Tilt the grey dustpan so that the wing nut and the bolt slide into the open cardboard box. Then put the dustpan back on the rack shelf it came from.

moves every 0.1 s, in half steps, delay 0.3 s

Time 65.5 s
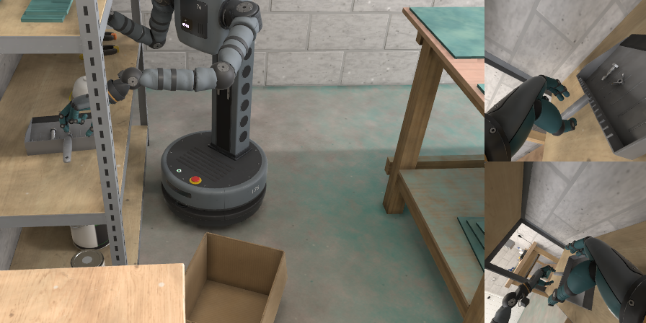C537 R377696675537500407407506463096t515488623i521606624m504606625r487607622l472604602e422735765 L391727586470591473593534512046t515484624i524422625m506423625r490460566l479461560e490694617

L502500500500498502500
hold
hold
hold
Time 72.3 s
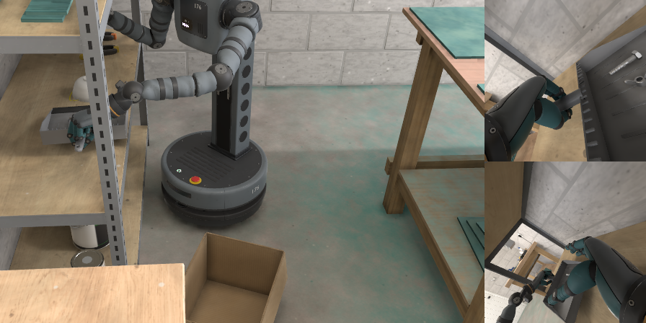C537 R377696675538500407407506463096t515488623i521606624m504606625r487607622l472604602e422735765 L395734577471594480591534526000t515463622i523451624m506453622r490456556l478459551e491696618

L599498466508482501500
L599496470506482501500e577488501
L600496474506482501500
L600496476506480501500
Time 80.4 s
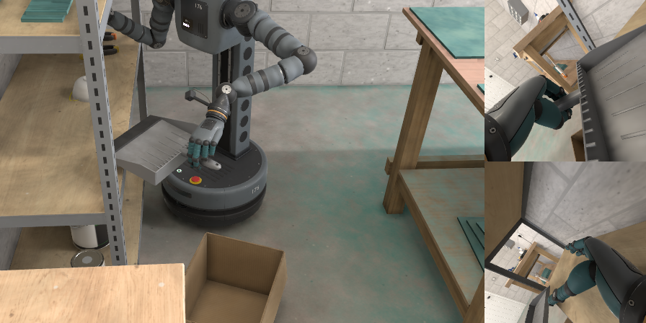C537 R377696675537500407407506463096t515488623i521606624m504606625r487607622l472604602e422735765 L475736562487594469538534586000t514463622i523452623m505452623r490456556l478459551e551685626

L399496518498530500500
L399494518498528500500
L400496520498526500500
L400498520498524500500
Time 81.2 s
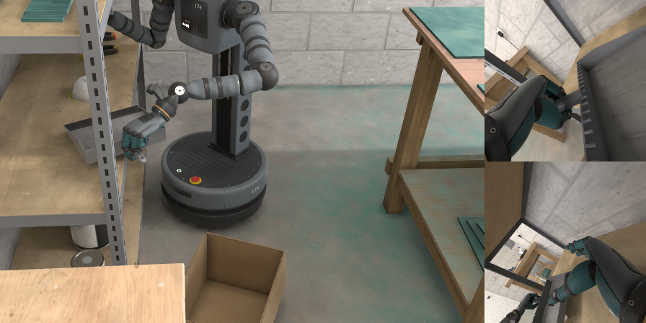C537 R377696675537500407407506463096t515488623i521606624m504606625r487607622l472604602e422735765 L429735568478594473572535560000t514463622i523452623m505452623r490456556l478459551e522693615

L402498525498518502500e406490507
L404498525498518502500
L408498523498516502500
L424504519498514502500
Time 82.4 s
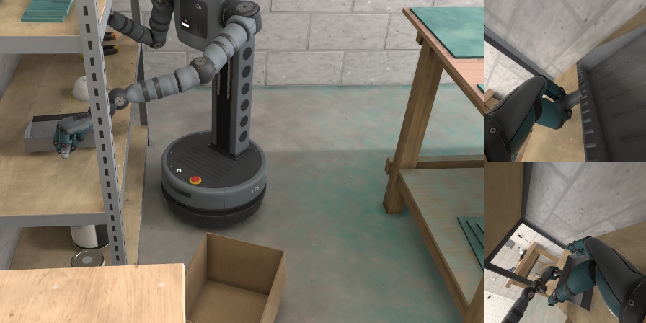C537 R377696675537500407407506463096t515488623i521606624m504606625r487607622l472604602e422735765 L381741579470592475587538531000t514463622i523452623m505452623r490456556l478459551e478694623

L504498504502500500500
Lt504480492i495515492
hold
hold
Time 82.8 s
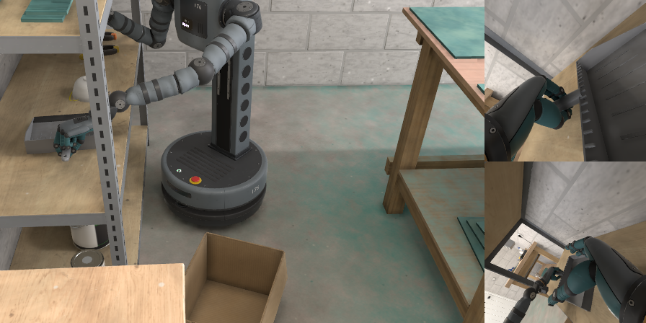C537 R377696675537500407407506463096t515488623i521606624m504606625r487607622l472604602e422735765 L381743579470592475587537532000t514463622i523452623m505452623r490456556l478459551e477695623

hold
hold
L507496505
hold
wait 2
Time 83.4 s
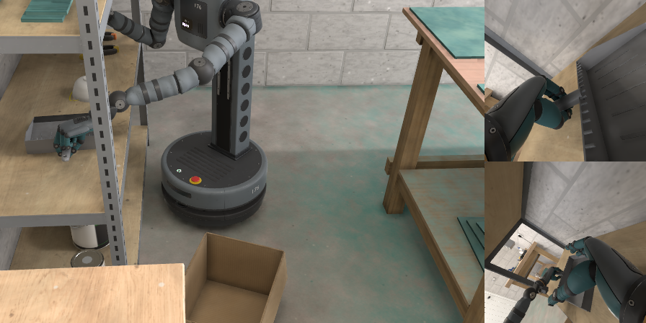C537 R377696675537500407407506463096t515488623i521606624m504606625r487607622l472604602e422735765 L381743579470592475587537532000t514463622i524452623m505452623r490456556l478459551e477695623

L502500504t503485495i496512495
L502498504500500500500t501495499i499504499m500501500
Lt500501500i500500499m500499500
Lt500501500i500500499m500499500
L504498502t500501499i500499499m500498499
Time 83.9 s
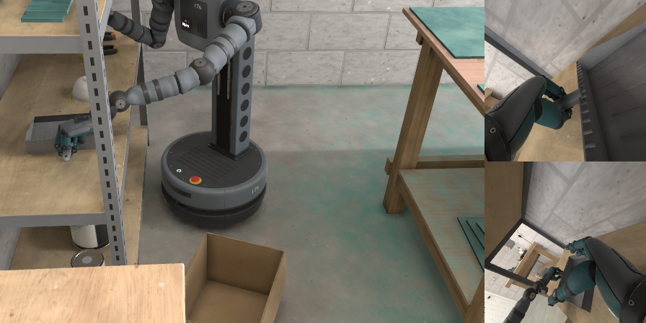C537 R377696675537500407407506463096t515488623i521606624m504606625r487607622l472604602e422735765 L381744579470592475587537532000t514463622i524451624m505452623r490456556l478459551e478695623

Lt500501500i500498500m500497500
Lt500505500i500493500m500491500r500501502l500501501
Lt501514501i500485501m500480501r500500504l500501503
Lt501521501i501483501m500479501r500501503l501502506
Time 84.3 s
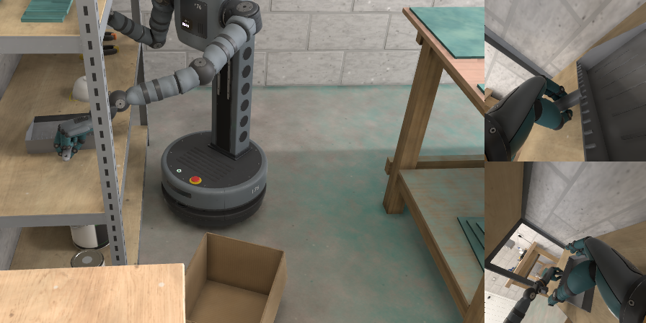C537 R377696675537500407407506463096t515488623i521606624m504606625r487607622l472604602e422735765 L381743579470592475587537532001t514465623i524450624m505450624r490457556l478459551e478695623

Lt501516501i500484501m501483501r500502506
Lt500505501i499490501m501493501r500501504
Lt500497501l500500502
L504498502t500497500i499496500m500499500r500500502l500500502
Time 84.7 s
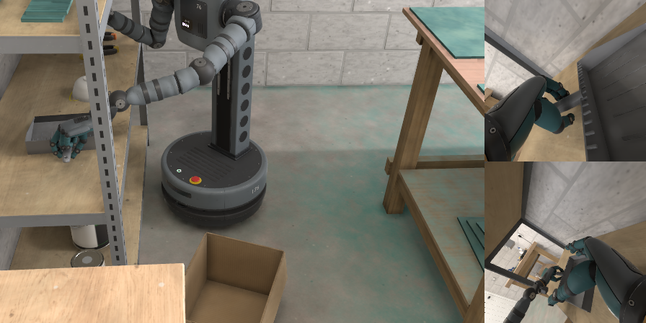C537 R377696675537500407407506463096t515488623i521606624m504606625r487607622l472604602e422735765 L381743579470592475587537532028t515478623i525436624m505433624r490457559l478460553e478695623

L504492504t500504500i500492500m500493500r500500502
L507484505t500511500i500487500m500487500l500500502
L509476507t500514500i500485500m500486500r500501502
L513470509i500490500m500490500
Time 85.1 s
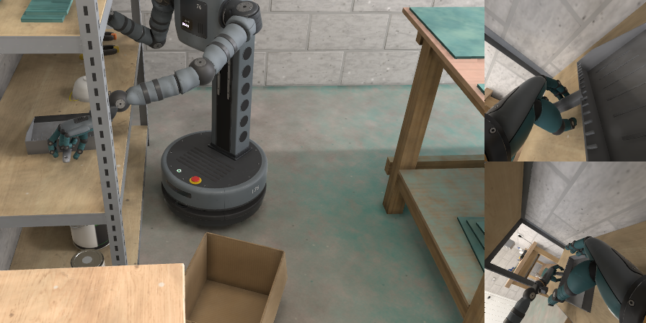C537 R377696675537500407407506463096t515488623i521606624m504606625r487607622l472604602e422735765 L382743579470592475587537532042t515482625i524426625m506425625r490458563l478461557e478695623

L516460512
L518454512l501500500
L516452514
L516450514e518474486
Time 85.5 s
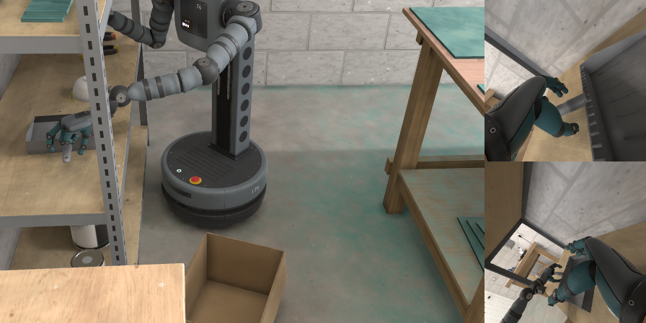C537 R377696675537500407407506463096t515488623i521606624m504606625r487607622l472604602e422735765 L382740580470592475587537532067t515494625i524412625m506412625r490459565l478461559e481694621

L516442512
L513442511
L511452509
L509466507
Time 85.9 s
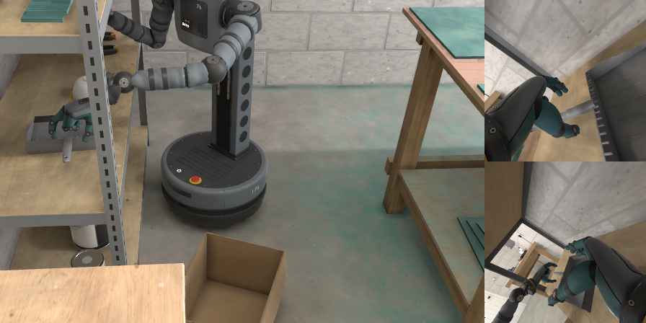C537 R377696675537500407407506463096t515488623i521606624m504606625r487607622l472604602e422735765 L386728583470592475587537532073t515497624i524410625m506409625r490460566l479461559e487689617

L506484503
hold
hold
hold
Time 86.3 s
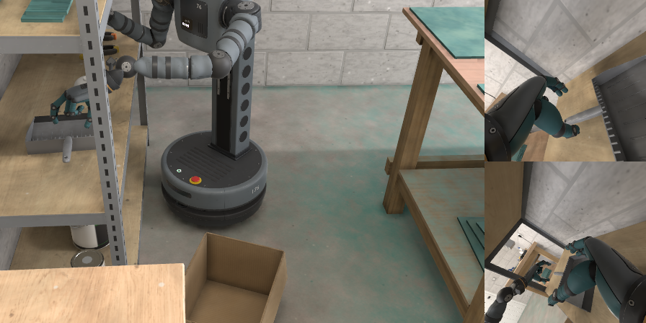C537 R377696675537500407407506463096t515488623i521606624m504606625r487607622l472604602e423735765 L388718584470592475587537532073t515497624i524410625m506409625r490460566l479461559e490685615

hold
L500500500
hold
L500500500
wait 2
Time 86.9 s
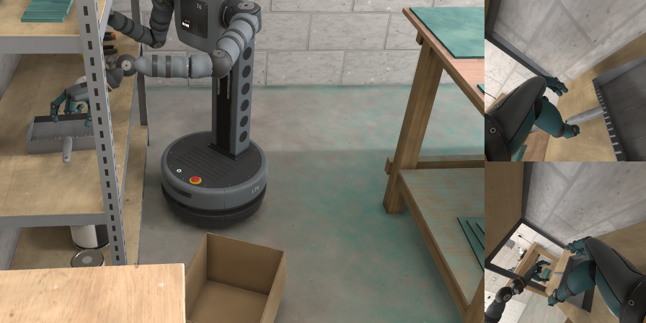C537 R377696675537500407407506463096t515488623i521606624m504606625r487607622l472604602e423735765 L388718584470592475587537532073t515497624i524410625m506409625r490460566l479461559e490684615

hold
hold
hold
hold
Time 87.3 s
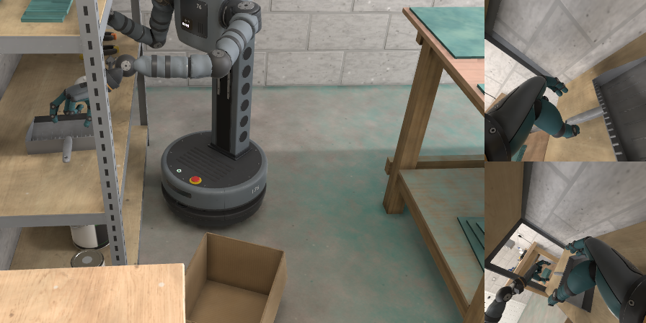C537 R377696675537500407407506463096t515488623i521606624m504606625r487607622l472604602e423735765 L388718584470592475587537532073t515497624i524410625m506409625r490460566l479461559e489685615

hold
hold
hold
hold
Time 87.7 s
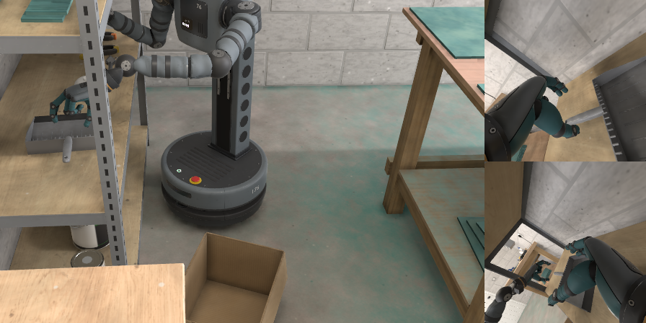C537 R377696675537500407407506463096t515488623i521606624m504606625r487607622l472604602e423735765 L388718584470592475587537532073t515497624i524410625m506409625r490460566l479461559e489685615

done
